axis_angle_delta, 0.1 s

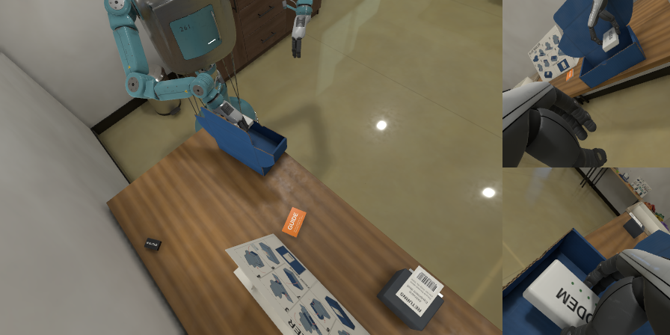R 598 -55 113, 0 1 -100, 92 40 1, 53, tips 16 14 124, 21 82 125, 4 82 125. L 428 331 172, 11 -9 -99, -76 63 -14, 24, tips 15 -27 124, 21 -67 126, 4 -66 125. Base. Camera 1239 -195 960, -47 11 -88, 46 88 -14

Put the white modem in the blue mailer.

right position: -0.3 0.5 -4.2; rotation: -0.16 0.96 0.22 0.1; gripper: 3.8; thumb: 0.1 1.6 -0.2; index: 0.0 -1.0 -0.1; middle: 0.1 -0.6 -0.1
left position: 0.0 0.0 0.0; gripper: 2.4; thumb: 0.0 0.0 0.0; index: 0.0 0.0 0.0; middle: 0.0 0.0 0.1
base: 0.0 0.0 0.0
